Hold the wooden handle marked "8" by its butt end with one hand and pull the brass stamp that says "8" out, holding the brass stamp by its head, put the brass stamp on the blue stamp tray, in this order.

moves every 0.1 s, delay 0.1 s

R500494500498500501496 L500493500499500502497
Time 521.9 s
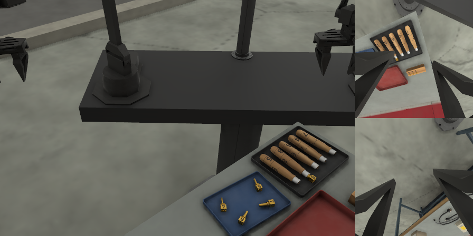C539 R389625439502600503600498498066 L606620441501600501600499498066

R508492499 L495497498499498502500
R519490497498501499495 L486503493499494503494
R536490493498502497500 L474514487500489503500
R552490489498503495496 L462525482501484503497
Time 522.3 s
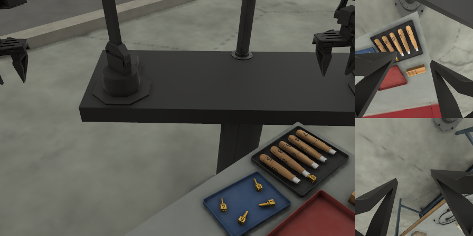C539 R391626438504600503600496497058 L604621440500600501600500501059

R563490486498503494500 L456534479502480503500
R568491485498503492496 L454539479502478503496
R570492485498503492500 L455542478502478503500
R570492484498504491496 L456544477502478503497
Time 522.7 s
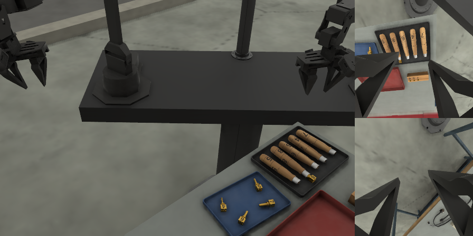C539 R408626433512599504599488492050 L592633434499600504597500523052

R569494484499504491500 L457547477502478503500
R568495483499503491496 L459549478502478503496
R563498484499503491500 L464547480502479503500
R557501485500503492496 L470543482501481503497
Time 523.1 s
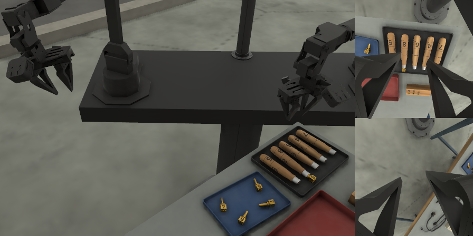C539 R429627427523597505597478486042 L580649427497600506589500546045

R547503488500502493500 L478537486501485502500
R538502490501502494500 L486532490501490501500
R527502493 L492522494
hold
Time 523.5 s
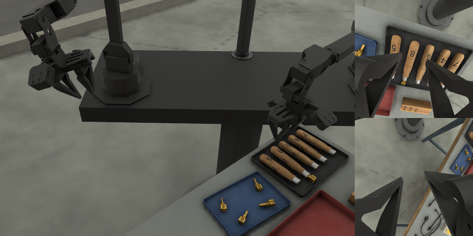C539 R443628424530595506594472483038 L574663424496600508581498559042

L497501496
hold
L499496498499499502489
L500502498500500502500
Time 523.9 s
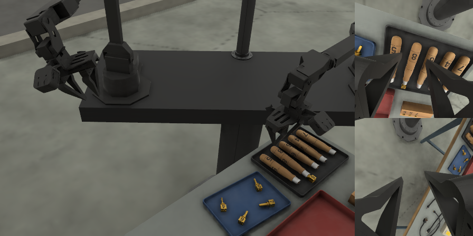C539 R445628423531595506594471483038 L574665423495600508580499559042

L501511498501501502500
L502519498501503502500
L503526498502503502500
L503526498501502502500
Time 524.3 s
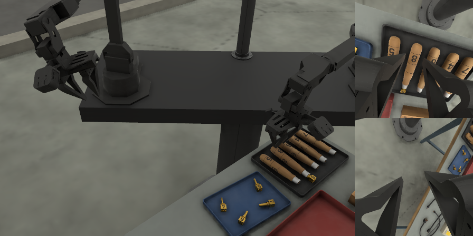C539 R445628423531595506594471483038 L574670423494599509582499558031

L502521498
L501513498
hold
hold
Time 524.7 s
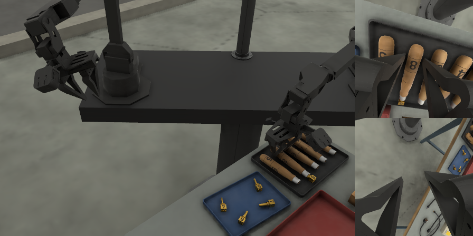C539 R445628423531595506594471483038 L575677423494599510582499557031

L499498499
L499497499500500501469
hold
hold
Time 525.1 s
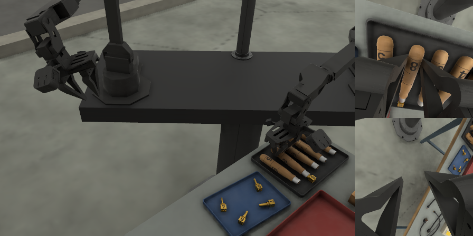C539 R445628423531595506594471483038 L575677423494599510582499557021

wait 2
R509500497499500499500
R519500494499501497500
R533499489499502496500 L498486497499500502500
R547498485500503494500 L496469495497499504500
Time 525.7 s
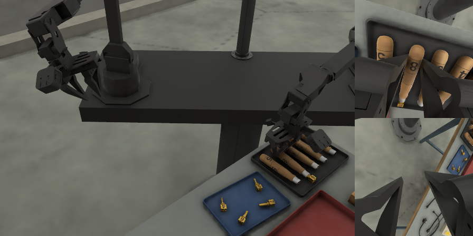C539 R448629422532595505594470482038 L575678423494599511582499557021

R557499482500503492500 L494451495496499505500
R562499480499503491500 L492435495
R565499479499503490500 L492427496495503510500
R566498479499504490500 L493431497496509516500
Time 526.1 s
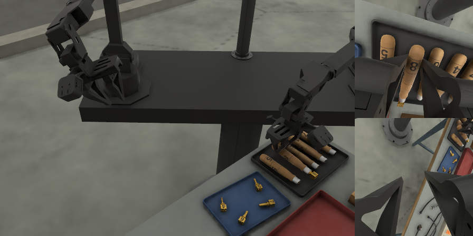C539 R464630418539592506590463477038 L575672423494599511582498557021

R568499479500504490500 L493439498496513521500
R568500480500504490500 L495446498497515523500
R568501482500503490500 L495449499497515524500
R568501482499503490500 L494450500497515524500
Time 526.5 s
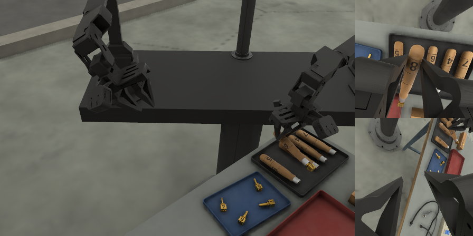C539 R483631413548587505585455472038 L573662423480597513588512545021

R568500482499504489500 L494449500497515524500
R567499482499504489500 L493449500497515524500
R567499482500504489500 L493449501498516524500
R567500482500504489500 L492449503498516524500
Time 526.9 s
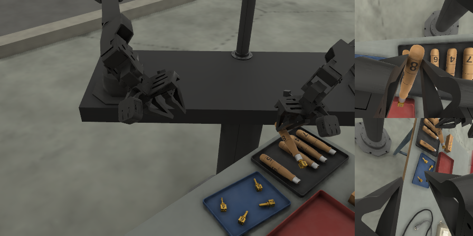C539 R503633408557582504579447468038 L572654424463591519590531530021

R567502483500504489500 L491453503499516524500
R566503483500504489500 L490460503500516523500
R566504484500504489500 L488464503500516522500
R565505484500504489500 L486464503500516523500
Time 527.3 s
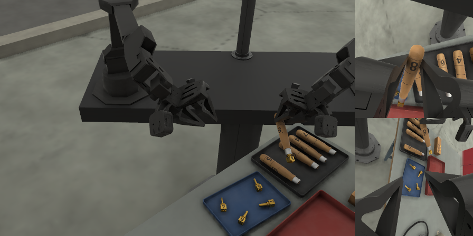C539 R522635404565576503571440463038 L569647425449581529586549514021

R562506487499504490500 L485467503500515522500
R556507489499503491500 L485473503500514520500
R547507493 L486478503500511516500
R537506495 L487482502500509513500
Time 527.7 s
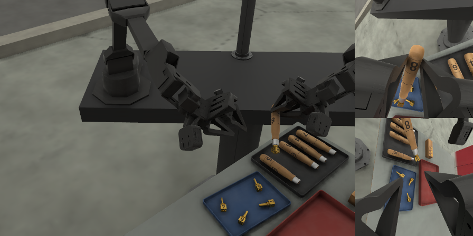C539 R540640400572570501564435460038 L565640427438569539575566502021

R526503497499501497500 L490486501499506510500
hold
hold
R506492498
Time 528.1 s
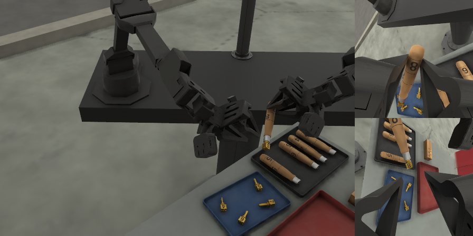C539 R547643400573569501563434459038 L563639427436564543569572497021

R505491498498500498497
R507495500498500499497
R511500502498500502500
R516507505498500504500
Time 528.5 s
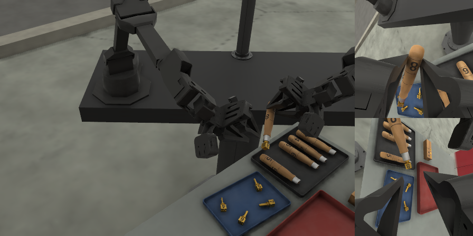C539 R548643400573569501563434459035 L563639427436563543569572497021

R521512506498500505500
R522514506497499504500
R522513504497499503497
R519510501
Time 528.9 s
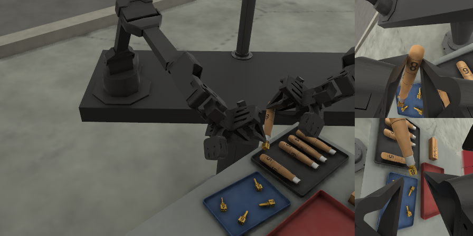C539 R552649402568573501567438460033 L563639427436563543569572497021

R516505499
R512500498
R509496498
hold
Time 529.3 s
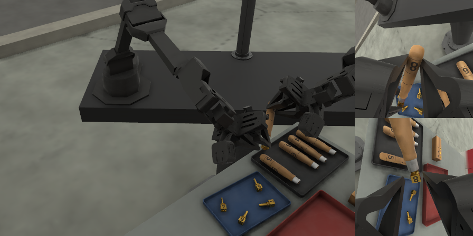C539 R556653403567574501569439461032 L563639427436563543569572497021

hold
R504492497498501498468
hold
hold
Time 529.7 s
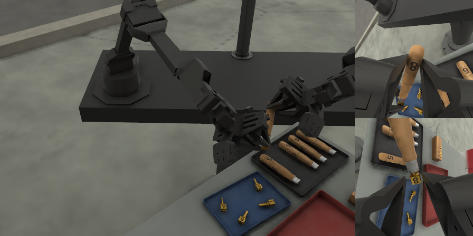C539 R557654403567574500568439461014 L563639427436563543569572497021

hold
R503492499499500499500
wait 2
R497492494498501499500 L497486505499501503500
R487491485496503500500 L495480513499503503500
R481491480494505496500 L494475517500503508500
R478489476491508489500 L493472520502501515500
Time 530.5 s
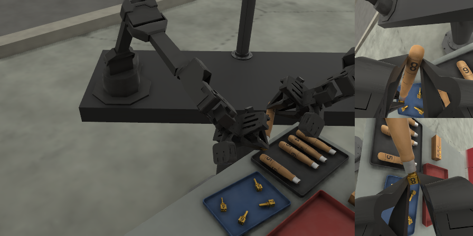C539 R557654403567574500568439460013 L563639427436563543569572497021

R477487474489510482500 L492469521504499523500
R478481471487513477500 L493463519505497528500
R478480470488515475500 L494458518505496529500
R477484469489516475500 L494459518505495529500
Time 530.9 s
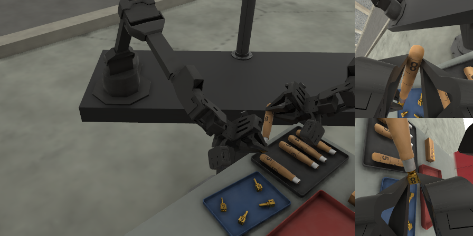C539 R557656404579562496556426463013 L562641428424549543556583504021

R477487469491517475500 L494463517506495529500
R478488470492516475500 L495470516506495528500
R489488484495512479500 L498478507505495522500
R498491495497506485500 L501481501503496515500
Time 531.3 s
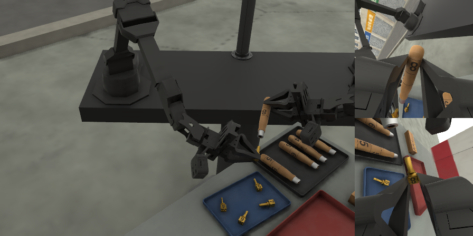C539 R552655397590539479530411465013 L561638432412524541532594514021

hold
hold
R499495499500501498500 L501486500499499503500
R499489498501503501500 L504484498498498499500
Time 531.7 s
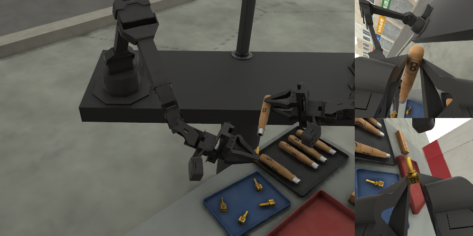C539 R552654396592530475521409465013 L561637432410516540524595517021

R498483497502505503500 L506482496497496495500
R497478492505509506500 L509483493496494489500
R497471489507512507500 L511483492495492485500
R496465486508514508500 L511486493495491482500
